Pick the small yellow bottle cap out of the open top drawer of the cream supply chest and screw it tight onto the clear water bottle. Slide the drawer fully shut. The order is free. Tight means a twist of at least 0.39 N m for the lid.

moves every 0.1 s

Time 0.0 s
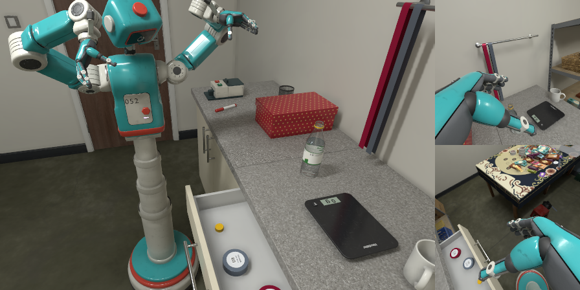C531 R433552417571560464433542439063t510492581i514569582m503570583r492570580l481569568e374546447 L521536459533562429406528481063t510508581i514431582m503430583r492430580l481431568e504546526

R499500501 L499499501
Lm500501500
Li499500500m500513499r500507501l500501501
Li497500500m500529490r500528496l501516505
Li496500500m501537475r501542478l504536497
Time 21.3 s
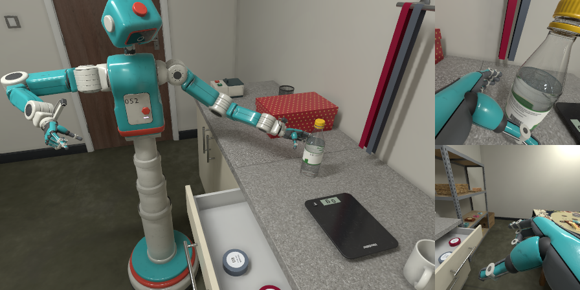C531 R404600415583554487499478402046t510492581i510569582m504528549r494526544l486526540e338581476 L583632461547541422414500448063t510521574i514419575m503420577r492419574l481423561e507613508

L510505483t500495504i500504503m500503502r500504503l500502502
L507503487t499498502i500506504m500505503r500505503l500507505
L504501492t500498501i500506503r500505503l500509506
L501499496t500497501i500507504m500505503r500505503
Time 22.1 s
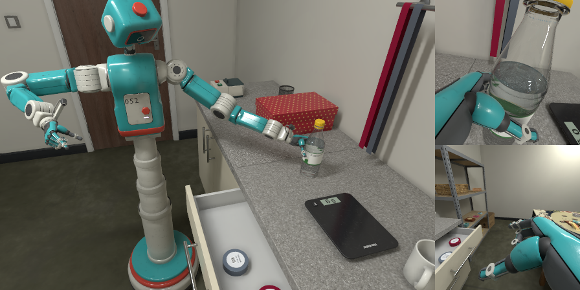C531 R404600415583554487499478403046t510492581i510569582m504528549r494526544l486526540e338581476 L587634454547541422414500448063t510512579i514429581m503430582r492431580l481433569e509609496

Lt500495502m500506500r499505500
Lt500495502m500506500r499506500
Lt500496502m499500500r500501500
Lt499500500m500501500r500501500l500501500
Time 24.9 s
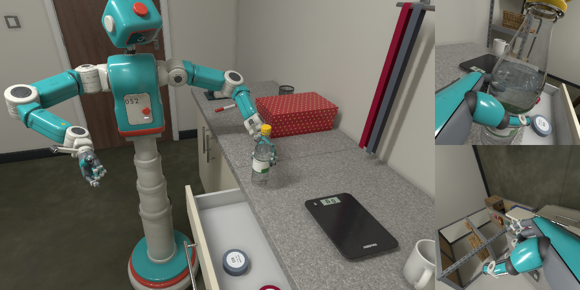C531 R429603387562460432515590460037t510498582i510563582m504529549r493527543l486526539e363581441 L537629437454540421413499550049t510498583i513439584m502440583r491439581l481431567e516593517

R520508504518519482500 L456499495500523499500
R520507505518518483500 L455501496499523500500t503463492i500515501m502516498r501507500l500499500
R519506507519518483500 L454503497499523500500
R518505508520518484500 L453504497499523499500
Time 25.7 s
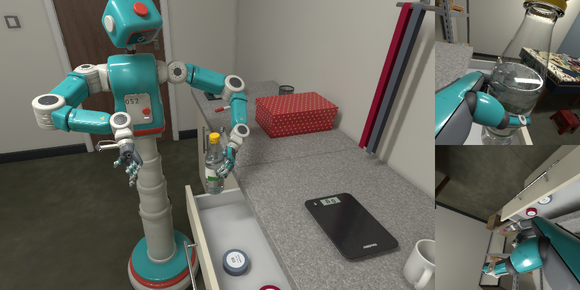C531 R444609392502497400547588499037t510498582i510563582m504529549r493527543l486526539e385584434 L498634433415540465462499592049t509498583i513438584m503440583r491439581l482431568e516596509

R511499511524516489500 L454506495499522499500
R509499512525515490500 L454506495500521499500
R508498513525513490500 L454507495500520500500
R506496513526513491500 L454507495500520500500l500499499
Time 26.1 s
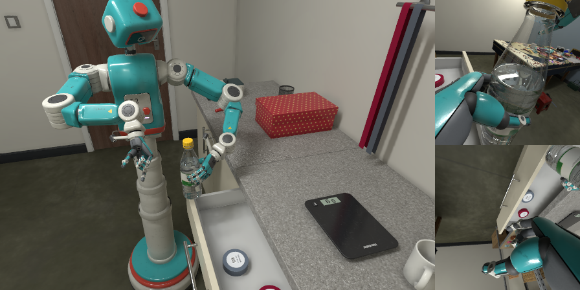C531 R448610396484530406560579515037t510498582i510563582m504529549r493527543l486526539e393583433 L480637431409540489488500599049t509498583i513438584m503440583r491439581l481432568e514602499

R505495513527513491500 L454508495499519500500
R504495514527512492500 L454509496499518500500
R502495514527511492500 L455511497500517500500
R500494513528511492500 L456512497500515499500
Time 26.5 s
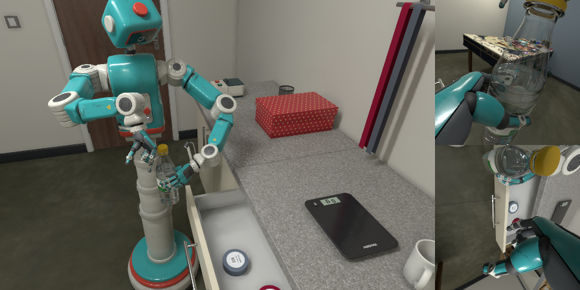C531 R451609402474570433575558532037t510498582i510563582m504529549r493527543l486526539e398582433 L459642430410540518519500598049t509498583i513438584m503440583r491439581l481431567e507608488

R499494513529511493500 L459512498500513499500
R498494514529510494500 L470509500500510499500
R498494515529510494500 L482506501500506500500
R497493515529510494500 L492502501
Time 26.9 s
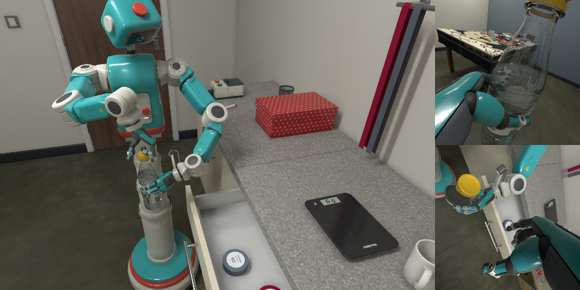C531 R451607409475593473585534540037t510498582i510563582m504529549r493527543l486526539e401581434 L446647429414540531534500594049t509498583i513438584m503440583r491439581l481431567e499611480

R496494515529509495500t500501500i500497500
R495494515529509496500t501510501i501488501m500500499
R495495516529508496500t500504500i500497500m500501500
R494496516527508497500t501513500i501487500m500500499r500500499
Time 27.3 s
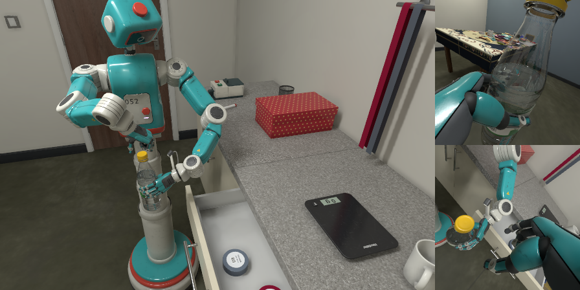C531 R450605416481596518592511538028t510504583i510556583m504529549r493527543l486526539e403583434 L445647429414540531534500594049t509498583i513438584m503440583r491439581l481431567e499611480

R493496516523507498500t500497500i500503500m500500501r500500501e497502499
R493497514516504499500t500497500r500500501e494501499
R493498512510502500500e495502499
Rt500498499
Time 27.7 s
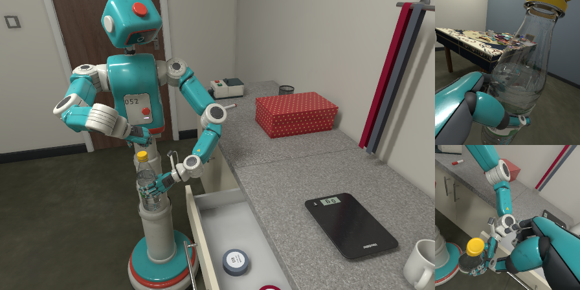C531 R448604421485589542594501533029t510504583i510557583m504529550r493526544l486526539e400584434 L445647429414540531534500594049t509498583i513438584m503440583r491439581l481431567e499611480

Rm500500499
R499500503r500500499
hold
hold
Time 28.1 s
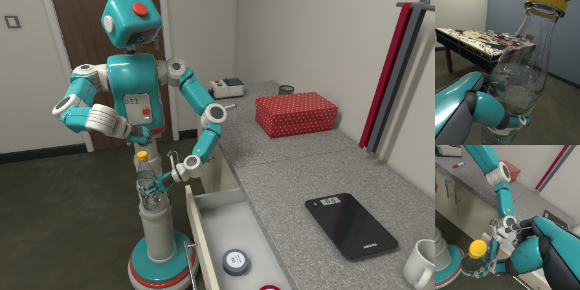C531 R448604422484588545594500533031t510503582i510558583m504529549r493526544l486526539e400585434 L445647429414540531534500594049t509498583i513438584m503440583r491439581l481431567e499611480

hold
hold
R497500503
hold
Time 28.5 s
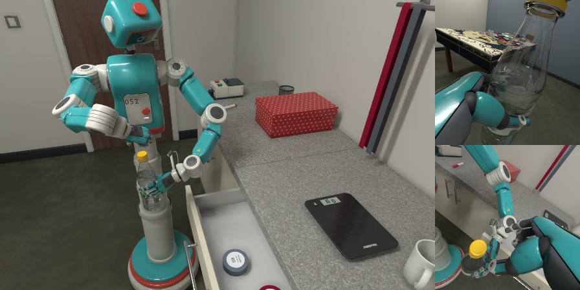C531 R448604422484588544594500533031t510502582i510558583m504529549r493526543l486526539e400585434 L445647429414540531534500594049t509498583i513438584m503440583r491439581l481431567e499611480

R497500503
R498500503
hold
hold
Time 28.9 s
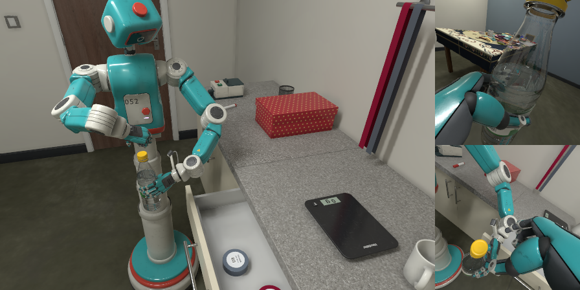C531 R448604422484588544594500533031t510502582i510558583m504529549r493526543l486526539e399585434 L445647429414540531534500594049t509498583i513438584m503440583r491439581l481431567e499611480

R498504504500499500500 Lt505463492i500515501m500516498r501508500l500499500
R497509507500497500500
R496515510500494500500
R496520512500492500500 L499498501499501500500t503463492l501501501
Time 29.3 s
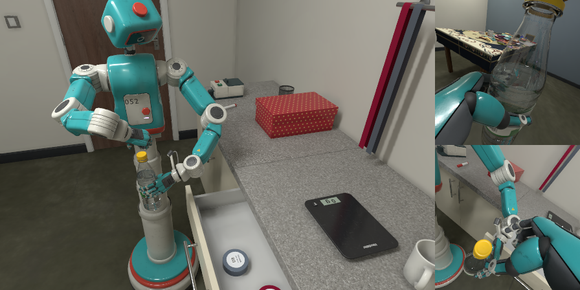C531 R447608424482588544593500537031t510502582i510558583m504529549r493526543l486526539e399588434 L445647429414540531534500594049t511498583i513438584m502440583r491440581l481430567e499611480

R496520513500494500500
R496517511
R496513509 L499499501t502463492l500502501
R496510507t500506500i500497499
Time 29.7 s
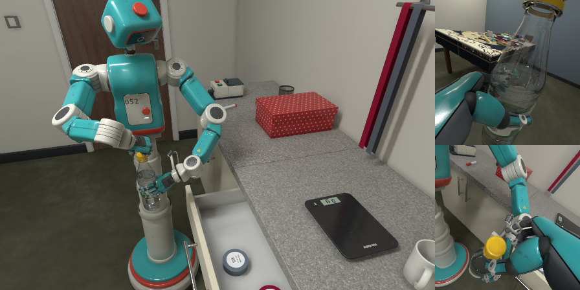C531 R446615428480588543591500542031t510502582i510558583m504529549r493526543l486526539e396593435 L445647429414540532535501594049t511498583i513438584m502440584r491440581l482432568e499612479

R497505505
R497502503i500496500 L499498500
Rt500505500i500494500 Lt502463492l500499499
Rt500505500
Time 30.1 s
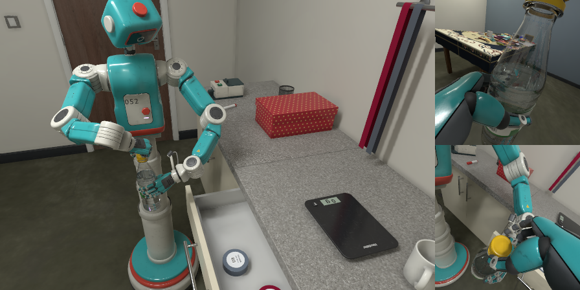C531 R445617428480588543591500542022t510509582i510554583m504529549r493526543l486526539e395594435 L445647429414540532535501594049t510498583i513438584m502440584r491440581l481433568e499612479

Ri500495500
Rt500504500i500496500 Ll500498499
Rt500499500i500496500
Rt501513497i501487497
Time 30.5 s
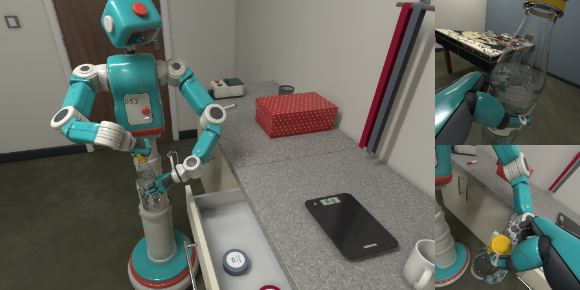C531 R445617428480588543591500542018t510511582i510550583m504529549r493526543l486526539e395594435 L445647429414540532535501594049t510498583i513438584m502440584r491439581l481431567e499612479

Rt502527490i503475490m500500498r500500498l500500498
Rt504537482i505467482
Rm500500498l501500498
Rt504536482i504467481m500500498r500500498l501500498 L499498502500499501500
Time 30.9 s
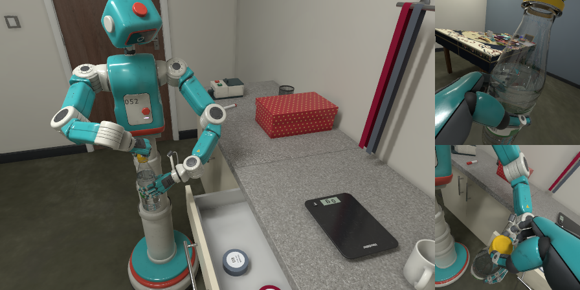C531 R445617428480588543591500542014t510514582i511548582m504529547r493526542l486526537e395594435 L445647429414540532535501594049t510498583i513438584m502440584r491440581l481431567e499612479

R499499502500503500500t504535482m500500498 L499498502500497501500
R498499502500508500500t504534482i505465480m500500498r500500498 L500498502499495500500
R498500501500516499500 L500498502499491499500e503504509
R497501501500523499500t506532483i505464479m500500498r500500498l500500498 L499498502500486499500
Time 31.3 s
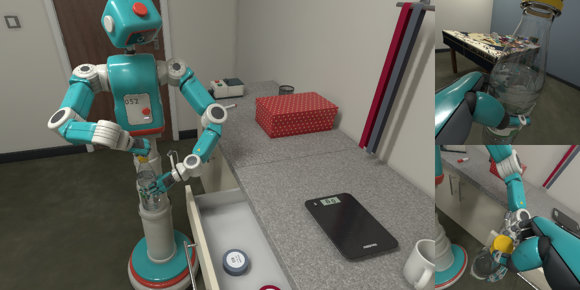C531 R445617428486588545595500530013t508516581i511550582m504529545r493526540l486526536e392596436 L445648429412540525527501596049t509498583i513438584m502440584r491440581l481431567e500613482

R497500501499528500500t506529486i505466482 L498498503500483500500
R497500501500531500500t506531483i505463479m500500498 L498498503499482500500
R497500501500532500500t506532483r500501499l500501500e473503506 L499498503499481500500
R497501501500531500500i506464480m500501499l500501500 L500498503500481500500t501463492
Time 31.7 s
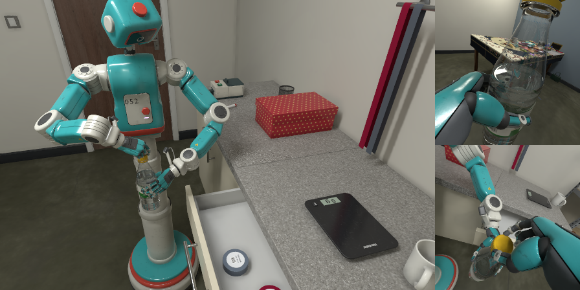C531 R445617428506588547599500487013t510516581i511550582m504529542r494526538l486526534e380598438 L445647429408540501501501600049t510498583i512438584m501440584r491440581l481431567e502614489

R498501501500530500500 L499499503500481500500
R498500502500529500500 L499499502499480499500
R498500502500528500500 L499498502499479499500e493513515
R498500502500527500500t503525490i504470487m500500499r500501499l500501499 L499498503499479500500
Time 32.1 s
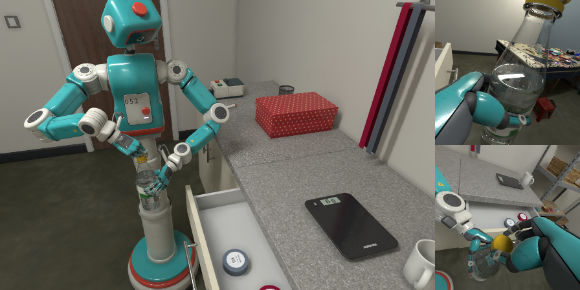C531 R445617428525588540585500447014t511516582i510550582m504530542r494527538l486527534e371599441 L445647428412540474472501596049t509498583i513438584m501440584r491440581l481431567e501618495

R498500502500526500500t502519493i503475491 L498499503500480500500
R498500502500525500500t502520493 L498499503500479500500
R498501502500526500500i502476492 L499499503499478500500e481515511
R499500502500528500500t503523492i501477492 L499498503499478500500
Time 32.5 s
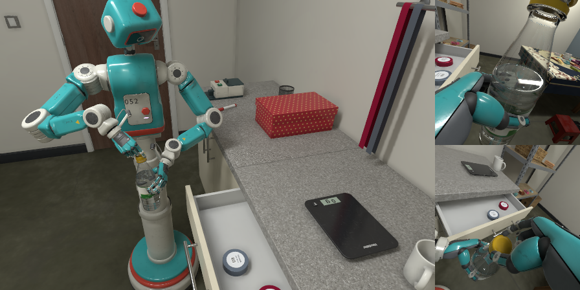C531 R444618428536588530563500423015t510514582i512548582m504530541r494528537l486528533e369600443 L445648429422540452447500585049t508498583i513438584m501440584r491439581l481431567e494625502

R499499502500529499500 L498498502500479500500
R499499501500530499500 L498499502500479500500
R499500502500529500500t504523491i496479490 L498498502499480500500
R500500502500527500500t505518494i495482493 L498499502500482500500
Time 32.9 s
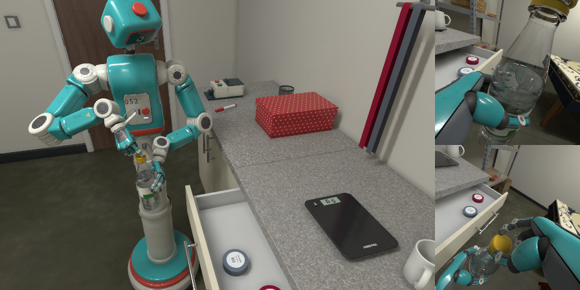C531 R444617428546588510520500402011t507517581i518545583m504530541r494528537l486528533e373604442 L445647429444540428421501562049t508498583i513438584m501440584r491439581l481431567e484630505

R500500502500519500500t506521492i496478490 L498499501500487499500
R500500502500512500500t505517494i498480491e509501498 L499498501499492499500
R500501502500506500500t502506498i500493498
Rt500499500i503500500 Lt506463492m502517497
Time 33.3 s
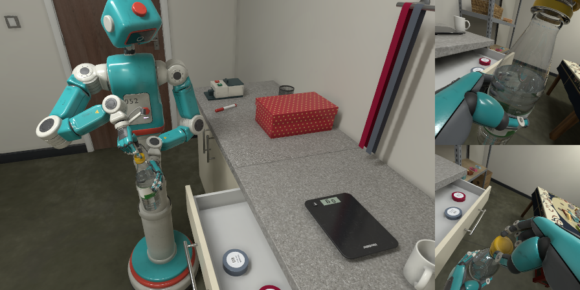C531 R444617428547588500500500400012t506516581i514546583m504530541r494528537l486528533e378605442 L445647428455540420413501550049t506498582i513438584m501440584r491439581l481431567e478632506

Rt500498500i502503500 L499498501500500500500
Rt500496500i502505500
Rt501486500i499514500m500499503r500500502l500499502
Rt502488501i496517500m500499505r500499502
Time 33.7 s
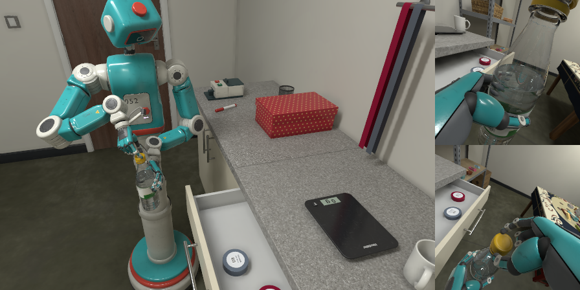C531 R444618428547588500499500400019t507511581i517551583m504529541r494528537l486527534e378605442 L444647428455540421413501550049t509498583i513438584m502440584r491439581l481431567e477632506

Rt503492501i493517499m500499505r500499505l500499504
Ri493512498m500500504r500500503l500499502
Ri494507498m500500503r500500502l501498502
Ri494503498r500500503l501499503
